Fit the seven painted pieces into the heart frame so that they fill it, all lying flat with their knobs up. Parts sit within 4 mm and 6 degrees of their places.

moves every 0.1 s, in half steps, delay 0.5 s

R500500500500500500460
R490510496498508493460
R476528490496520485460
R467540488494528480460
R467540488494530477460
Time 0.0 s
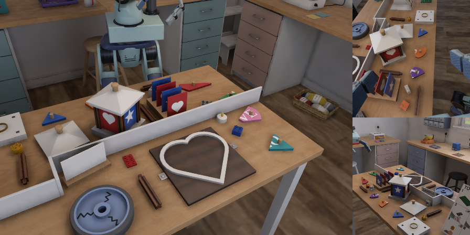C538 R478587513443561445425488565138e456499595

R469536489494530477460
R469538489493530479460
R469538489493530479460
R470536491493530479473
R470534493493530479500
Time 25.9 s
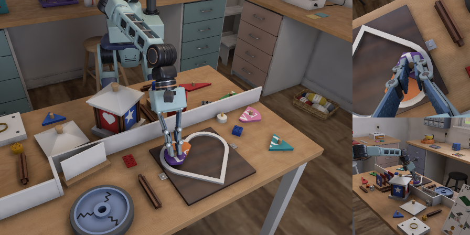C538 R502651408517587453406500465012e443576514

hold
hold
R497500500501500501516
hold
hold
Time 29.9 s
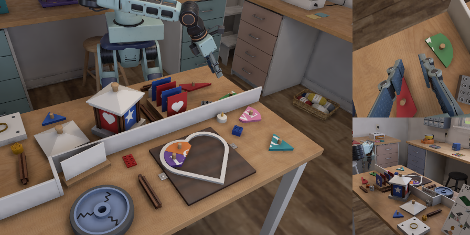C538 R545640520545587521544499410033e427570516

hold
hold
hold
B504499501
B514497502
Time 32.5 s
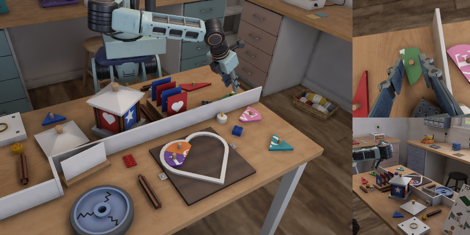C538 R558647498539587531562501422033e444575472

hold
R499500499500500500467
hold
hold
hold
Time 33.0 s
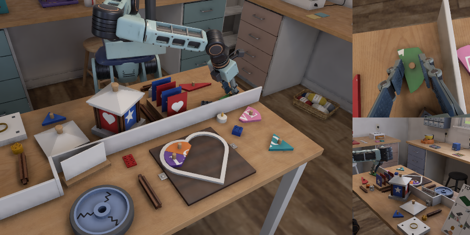C538 R559655500539587532563500422033e446578472

hold
hold
hold
hold
R500474500500504500500
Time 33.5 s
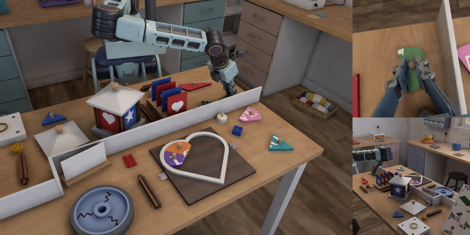C538 R559655500539587532563500422012e446578472

R499450499500512500500
R497444497500522500500
R497450497500532500500
R496454493500538500500
R493456490500538500500e478440517
R490458487501538499500e478444520
R488460483500538500500e482438524
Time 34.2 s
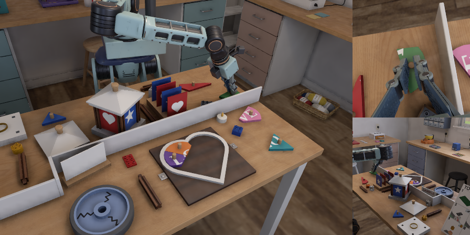C538 R559648499541587529558500418012e443571473

R487464479500538500500
R485470475500538500500
R483478469500538500500
R478486465500538500500
R477492464500540500500
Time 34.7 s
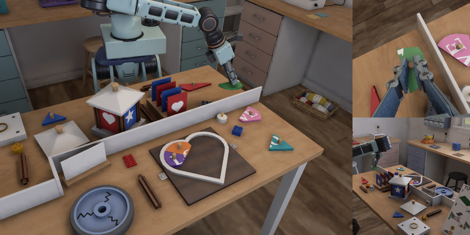C538 R557636497548587513526500403012e438554478

R477496464500540500500
R480500464500538500500e505464527
R480502461500538500500e507468524
R478502462500538500500e512468522
R478500462499538501500e514470522
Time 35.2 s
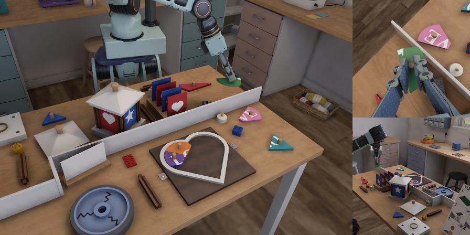C538 R552630489550587496491500400012e435539487

R478500462499538501500e517474520
R480500461500540500500e517478517
R480500461500540500500e520482514
R481500462500538500500e520486511
R480500464500538500500e520490508
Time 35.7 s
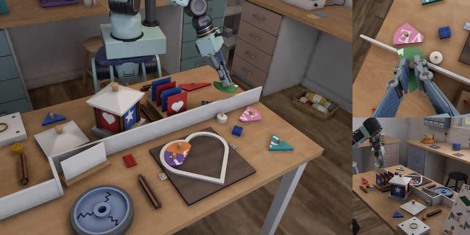C538 R547630479545587478456501410012e437530493

R478500462497538500500e523492505
R480500461499538501500
R481500462500538500500
R481502462500538500500
R481500462500538500500
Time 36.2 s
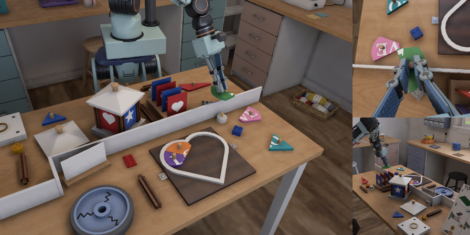C538 R541631468534587464427500432012e442526497

R482500461500540500500
R482500461499538501500
R482502461497538500500
R482502461499538499500
R481502462500538500500e520520486
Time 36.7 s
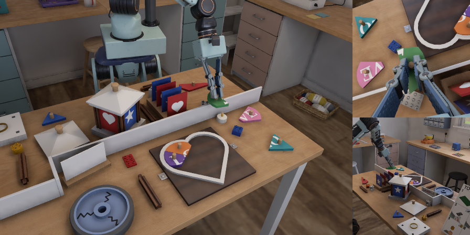C538 R536631457519587454407500462012e448525497

R481504459500540500500
R482508461500538500500
R482510461497538500500
R484516462497538500500
R485520466500538500500
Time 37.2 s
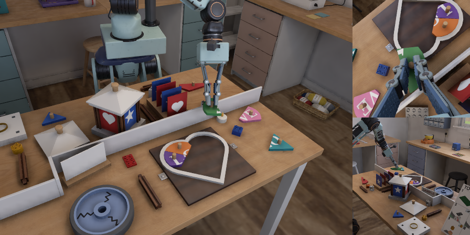C538 R531631447501587450400500498012e455529494

R487528470500538500500
R490532473499538499500
R493536479499538499500
R494540483500536500500
R496546490499530501500
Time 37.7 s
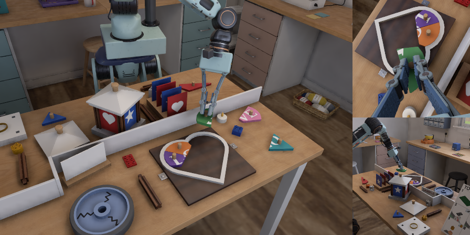C538 R526635436483587453406500534012e463536490

R497544494497522500500
R500528497
R501508499500502500500
R500500500
hold
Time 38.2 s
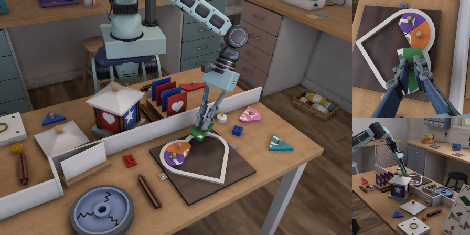C538 R524644430468587463423499564012e473548485

hold
R501502501
R503506503
R503512503
R500514500
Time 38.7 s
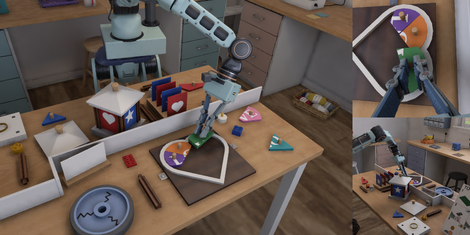C538 R524649430465586464428500570012e475551485

R499512501
R497508503
R497506503
R499506501
hold
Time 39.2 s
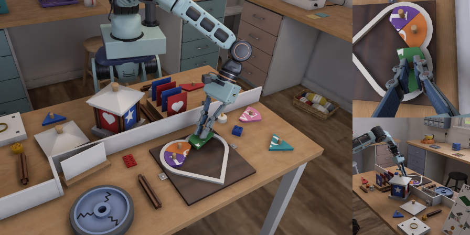C538 R524652430465586464428499570012e476552484

hold
hold
R499502501501500499516
hold
R500500500
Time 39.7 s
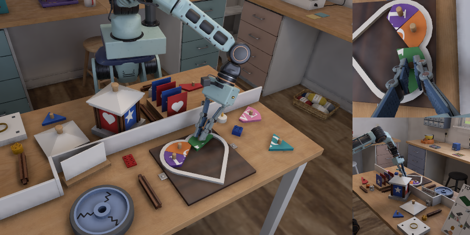C538 R524653430465586464428500570012e476553484

hold
R503488503500500500505e496498499
R506466506500498500500
R514452511500488500500
R526454522500476500500
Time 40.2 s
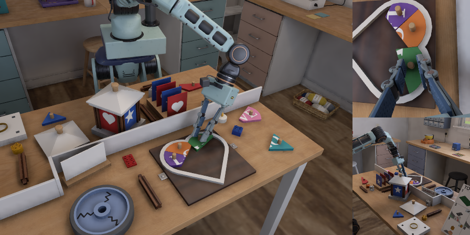C538 R524654431465587464428500570028e475552484

R533464529499468501500
R536472532499464501500
R542480535500462500500
R542486535501464501500
R542492535501464501500
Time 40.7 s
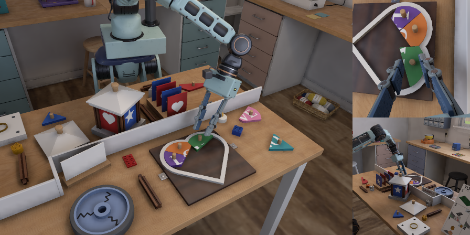C538 R527645433469587461422500563033e473547486

R543494536501464499500e492488506
R540498536501464499500e492492503
R543498536500462500500e496492504
R544500538500464500500
R543502536500464500500
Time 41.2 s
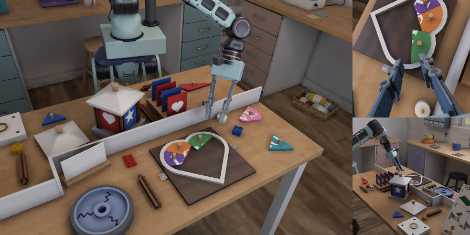C538 R538640443483586453405500532033e472540490

R542504535500464500500
R542504538501464499500
R543504536501464499500
R542504535500464500500
R543506536500464500500
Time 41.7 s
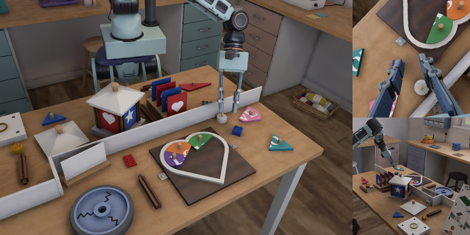C538 R549639453501586450400500499033e471537491

R543506536500464500500e500510492
R542506535500464500500
R542508535501464501500
R542510535500468500500
R537516531501476499500
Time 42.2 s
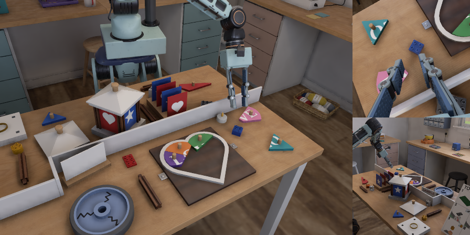C538 R561641463518586453406500465033e472537492

R526516522501486499500
R513508510
hold
hold
R503520494
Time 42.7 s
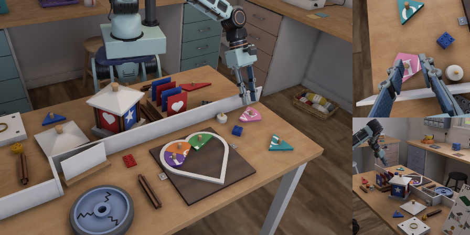C538 R571643472530587460421500439033e474540490

R508540491
R508548491
R507538496
R503528497
R501516499e503514494
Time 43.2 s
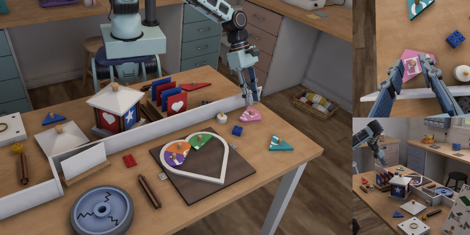C538 R573646473532587461422500437033e475542489

R500506500e500510494
hold
R500500500
R500500500500500500467
hold
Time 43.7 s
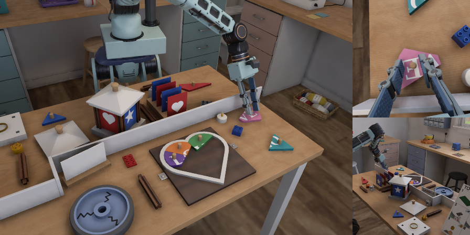C538 R575655472532587461422500437033e479548487

hold
hold
hold
hold
hold
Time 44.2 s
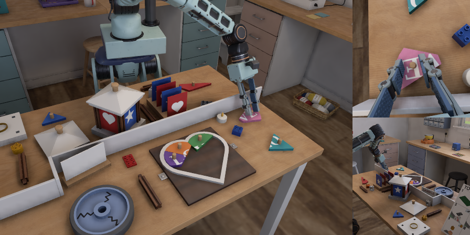C538 R575655472532587461422500438024e479549487

hold
R499476499
R494450494
R481428482500502500500
R468424464500504500500
R451444444501504501500e441472501
R437470427501506501500e436488491
